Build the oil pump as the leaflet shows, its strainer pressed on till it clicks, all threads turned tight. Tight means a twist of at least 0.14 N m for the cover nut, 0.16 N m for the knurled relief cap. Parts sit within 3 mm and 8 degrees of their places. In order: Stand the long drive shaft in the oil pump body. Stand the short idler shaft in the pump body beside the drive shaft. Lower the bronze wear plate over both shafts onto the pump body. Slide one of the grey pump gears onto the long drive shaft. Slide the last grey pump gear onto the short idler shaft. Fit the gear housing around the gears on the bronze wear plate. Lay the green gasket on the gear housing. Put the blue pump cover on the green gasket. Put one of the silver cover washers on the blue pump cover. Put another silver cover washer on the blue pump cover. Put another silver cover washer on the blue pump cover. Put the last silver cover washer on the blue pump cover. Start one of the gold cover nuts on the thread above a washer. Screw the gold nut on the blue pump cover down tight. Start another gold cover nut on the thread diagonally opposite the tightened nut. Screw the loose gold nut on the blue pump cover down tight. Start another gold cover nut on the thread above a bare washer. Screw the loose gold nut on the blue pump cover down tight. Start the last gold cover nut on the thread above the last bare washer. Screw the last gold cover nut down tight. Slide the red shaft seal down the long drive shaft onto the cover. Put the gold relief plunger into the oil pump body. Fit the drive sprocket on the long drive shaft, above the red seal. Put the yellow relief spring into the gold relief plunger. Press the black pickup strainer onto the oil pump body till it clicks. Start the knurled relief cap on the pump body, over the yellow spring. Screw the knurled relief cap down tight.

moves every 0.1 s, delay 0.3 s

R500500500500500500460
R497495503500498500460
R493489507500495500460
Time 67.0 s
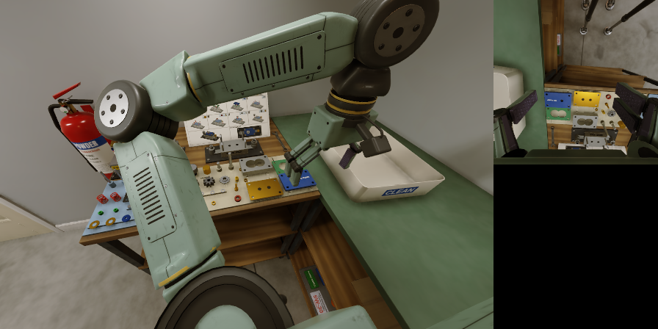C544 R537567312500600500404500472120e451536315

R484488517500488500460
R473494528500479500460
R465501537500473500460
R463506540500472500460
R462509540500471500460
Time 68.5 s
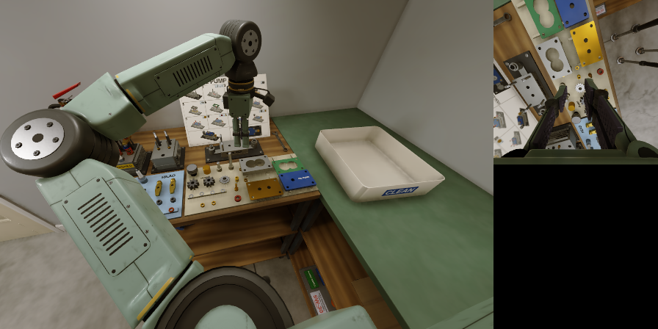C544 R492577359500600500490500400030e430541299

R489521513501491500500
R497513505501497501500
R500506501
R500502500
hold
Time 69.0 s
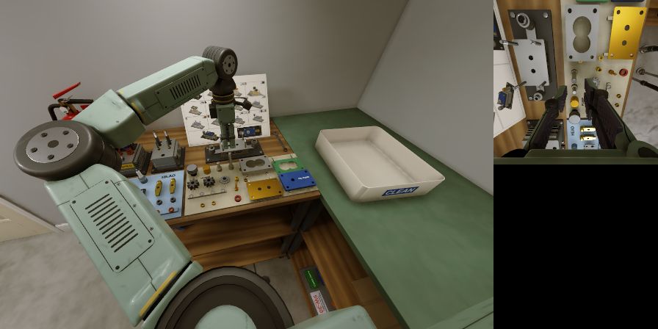C544 R480590371500600499522499402030e428546300

hold
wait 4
R501504502
R502509503
R502516502
R501522501
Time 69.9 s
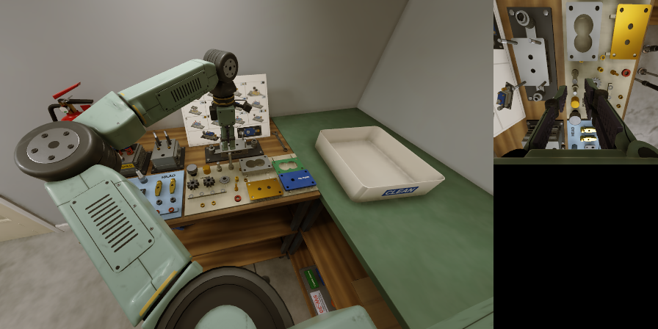C544 R480591372500600500522500402030e427546300

R500524500
R500523500
R500517500
R500509500
R500503500
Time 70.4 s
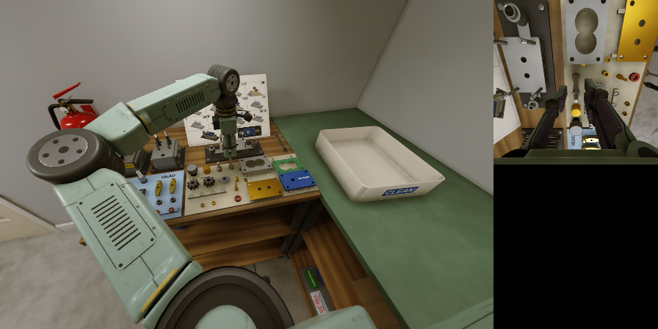C544 R481601372500600500522500402030e426550301

hold
hold
R500500500500499500479
hold
hold
hold
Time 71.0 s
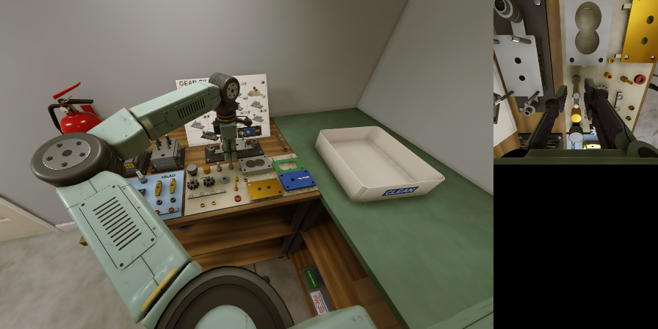C544 R481605372500600500522500402030e426552301

hold
hold
hold
R500500500500500500497
hold
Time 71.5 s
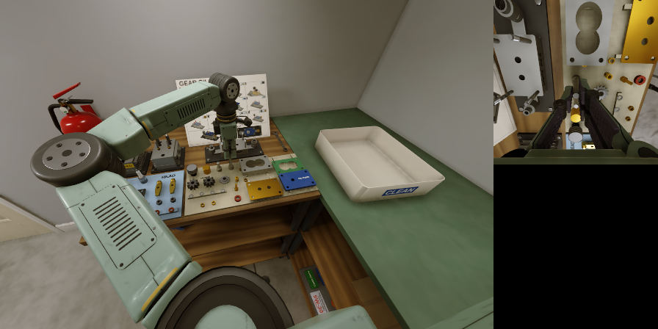C544 R481605372500600500523500403010e426552301

hold
hold
hold
R500496500
R500490500
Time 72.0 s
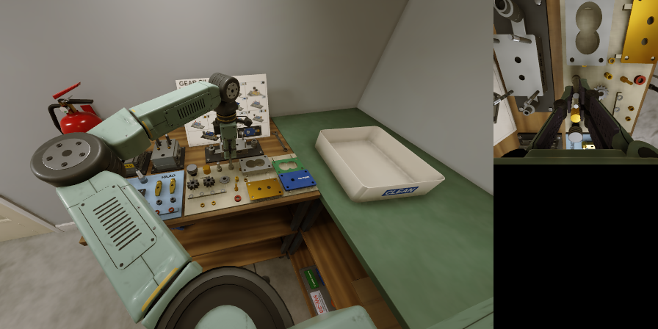C544 R481605372500600500523500403009e426552301

R500482500
R500476501
R499476510
R497479523
R496484535
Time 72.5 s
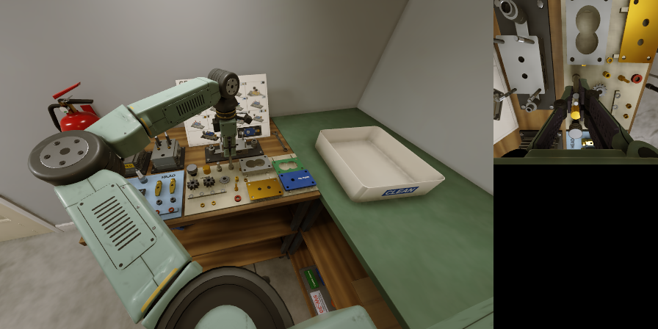C544 R481601372500600500523500403009e426551301

R495490543
R495497545
R495502543
R496507534
R498510519
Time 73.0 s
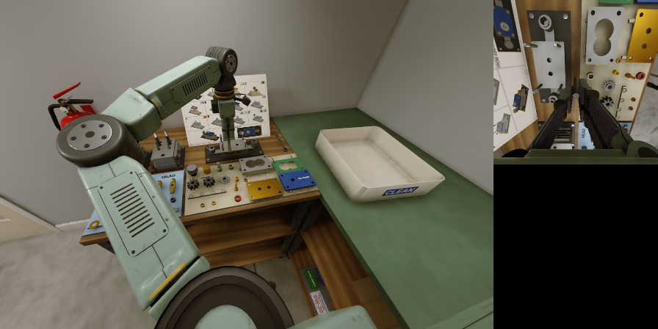C544 R479591386500600499523500403009e435548309

R499509508
R499505503
hold
hold
hold
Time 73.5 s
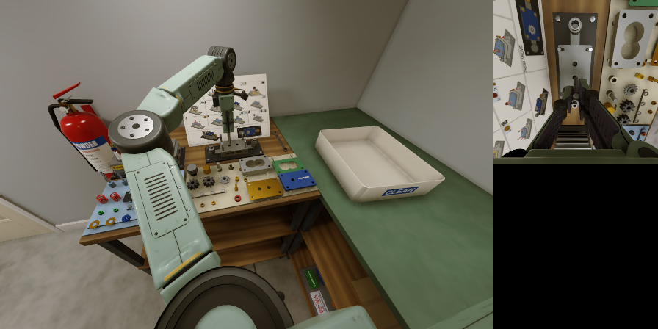C544 R477594401500600499523500403009e445551318

hold
R500500500
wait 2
R499502500
R499504500
R499507500
R500507500
R500508500
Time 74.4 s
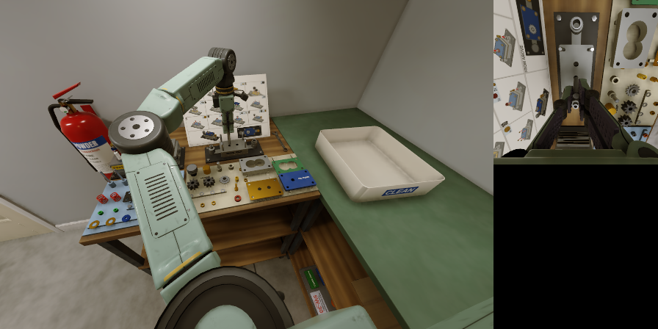C544 R477595401500600500523500403009e445551318

R500509500
R500510500
R500509500
R500507500
R500505500
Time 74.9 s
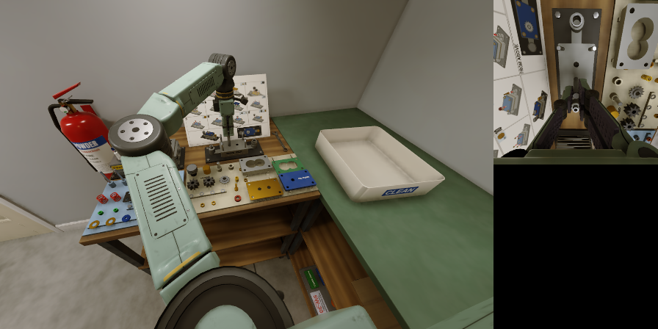C544 R477598401500600500523500403009e444553318

R500503500
hold
hold
R500500500500500499521
hold
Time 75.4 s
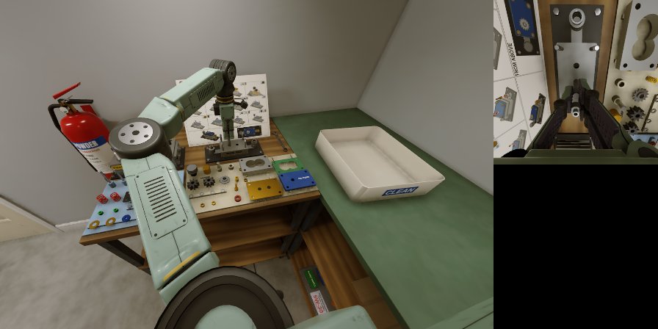C544 R477602401500600500523500403009e443555318

hold
R501500500
hold
hold
R500496500
R500488500
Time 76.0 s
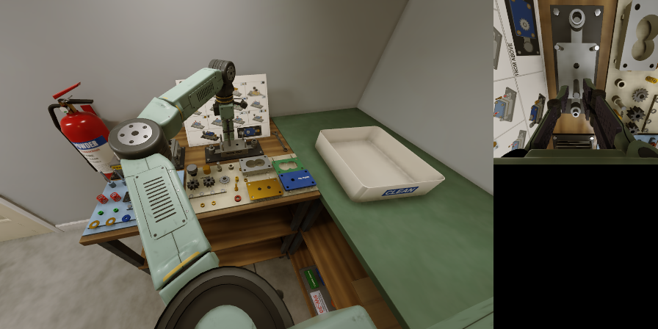C544 R477602401501600500523500403029e443555318

R500480499
R499475497
R496479487
R491489472
R488501459
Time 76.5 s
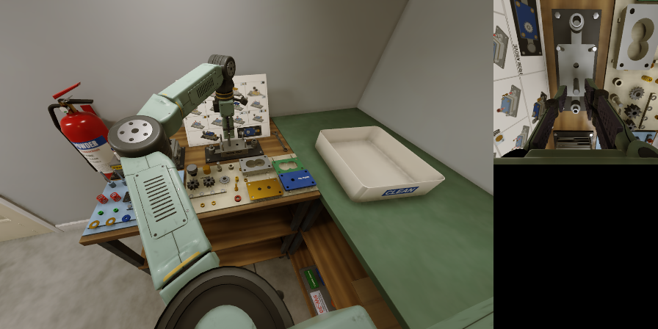C544 R477598401501600500523500403030e444553318

R486509453
R486516452499501500500
R487521455
R490522465
R494519480
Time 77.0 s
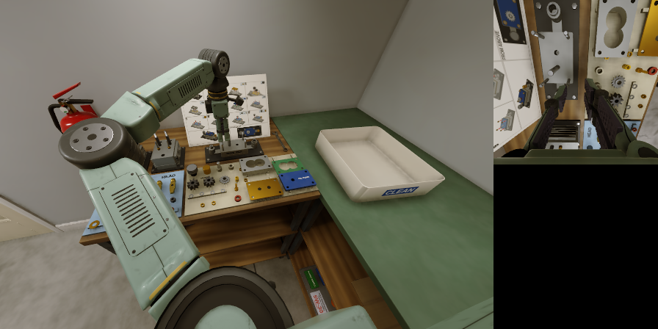C544 R473594385500600501523501403030e431549306

R498514492
R500508497
hold
hold
hold
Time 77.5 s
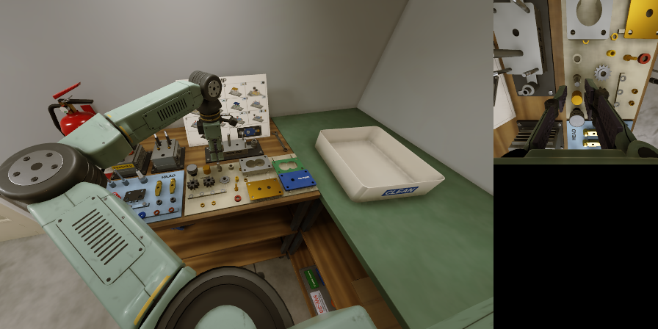C544 R468603370500600500522500402030e420553294

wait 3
R500504500
R500509500
R500513500
R500514500
R500515500
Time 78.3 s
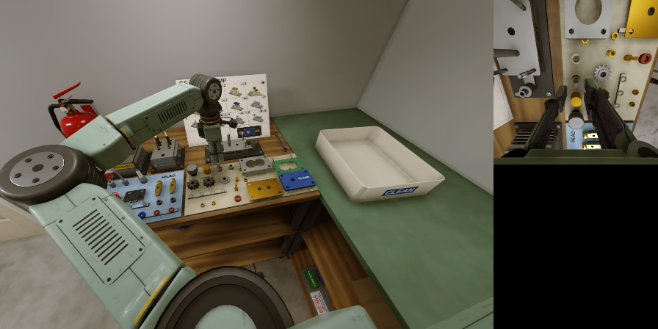C544 R468604370500600500522500402030e420553294

R500515500
R500512500
R500508500
hold
hold
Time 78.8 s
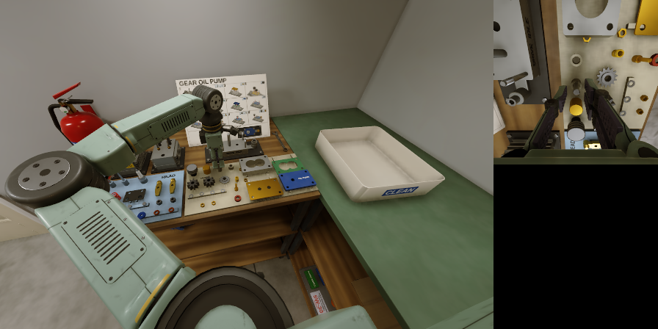C544 R468613370500600500522500402030e419557294

hold
R500500500500500500478
hold
hold
hold
hold
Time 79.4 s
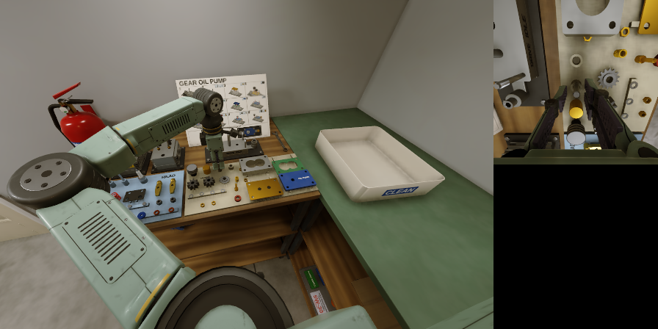C544 R468614370500600500522500402029e419558294

hold
hold
hold
hold
hold
